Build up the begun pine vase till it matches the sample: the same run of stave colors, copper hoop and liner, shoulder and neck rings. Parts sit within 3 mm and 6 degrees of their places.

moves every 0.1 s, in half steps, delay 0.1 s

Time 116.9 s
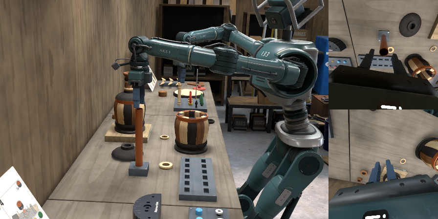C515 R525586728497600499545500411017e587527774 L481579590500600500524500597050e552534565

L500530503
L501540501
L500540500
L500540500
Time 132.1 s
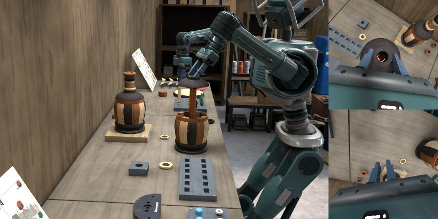C515 R525586728497600499545500411017e587527774 L534565654442580483472500596054e555508590

L500528500
L500544500
L500560500
L501572499
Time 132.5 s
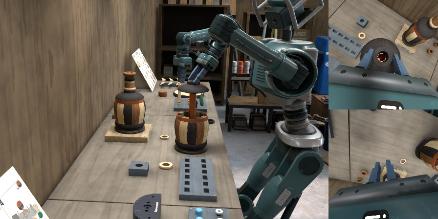C515 R525586728497600499545500411017e587527774 L534572654442580483472500596054e553511591

L503574500e485528516
L501572501
L501570501
L501556499
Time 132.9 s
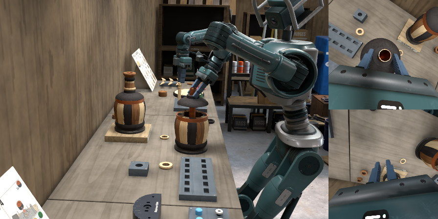C515 R525586728497600499545500411017e587527774 L534587654442580483472500596054e550517594

L501540499
L500526500
L501520501
L500512500
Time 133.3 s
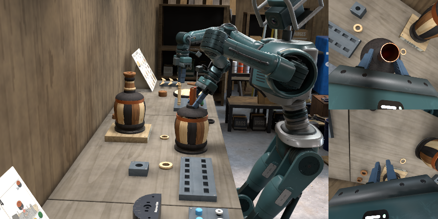C515 R525586728497600499545500411017e587527774 L534597654442580483472500596054e547523597

hold
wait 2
L500500500500500500500
hold
hold
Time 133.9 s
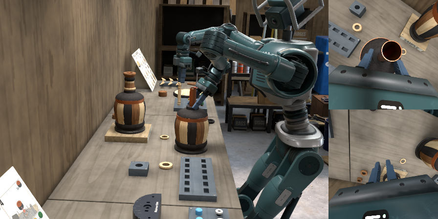C515 R525586728497600499545500411017e587527774 L534598654442580483472499596054e547523597

hold
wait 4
L500500500500500500514
hold
hold
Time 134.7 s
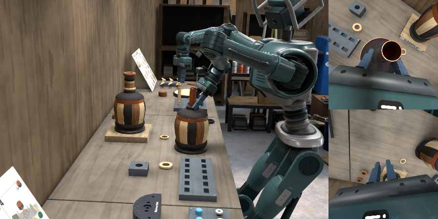C515 R525586728497600499545500411017e587527774 L534598654442580483472499596056e547523597

hold
L500494500
L500474500499500499500
L496452499499500499503
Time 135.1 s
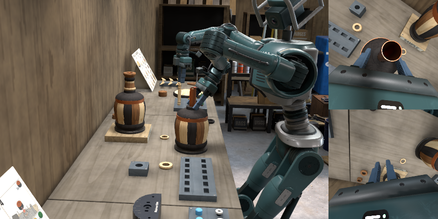C515 R525586728497600499545500411017e587527774 L534597654442580483472499596068e547523597

L477434495500498497500
L456428491500498497503
L429442479501496496500
L410470467503494494504
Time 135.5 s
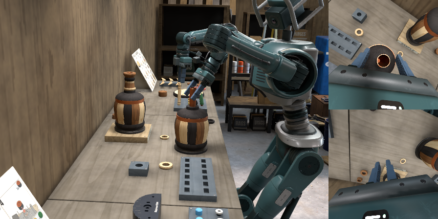C515 R525586728497600499545500411017e587527774 L529585653443580483471500596074e550518592

L402504449501494493500
L406530433501494493500
L423552419504492493500e503532439
L444568411504492493500
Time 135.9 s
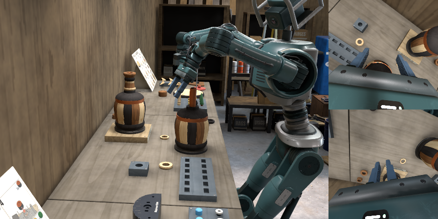C515 R525586728497600499545500411017e587527774 L510584643448584481467501594078e550522581

L465580409503492491500
L479586409503494491500
L495592410504494493500
L508596414504492493500
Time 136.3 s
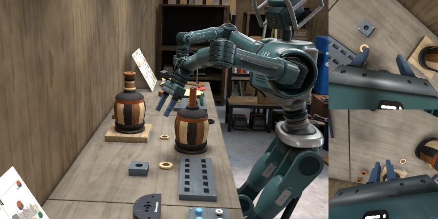C515 R525586728497600499545500411017e587527774 L501599624455587481462501592078e551530567

L516600422504492493500
L519602430504494493500e517546459
L521606443503494494500e511544474
L517602459e505544486
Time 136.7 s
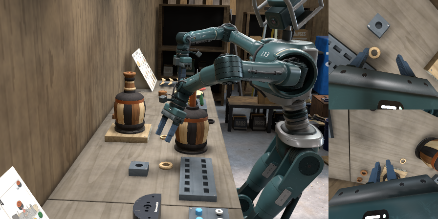C515 R525586728497600499545500411017e587527774 L503620608461590481457500590078e555541556

L511580477
L504552493
L501526501
hold
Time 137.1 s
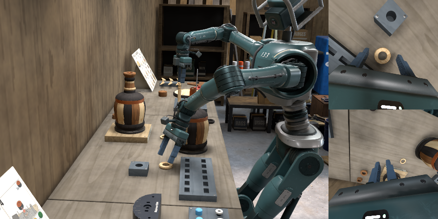C515 R525586728497600499545500411017e587527774 L506637602462591481456500590078e556549555

L500502500
hold
hold
L500502500
L499510501
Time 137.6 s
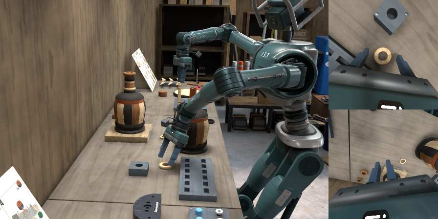C515 R525586728497600499545500411017e587527774 L506639602462590481456500590078e555550555

L496518502
L497524500
L500522500499500499460
L500512500499500499460
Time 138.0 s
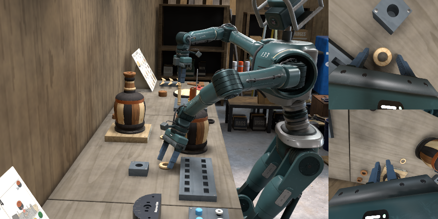C515 R525586728497600499545500411017e587527774 L505643602462591481455500590078e555552556

L500504500500500500460
L500502500500500500460
L500500500500500500460
L500500500500500500490
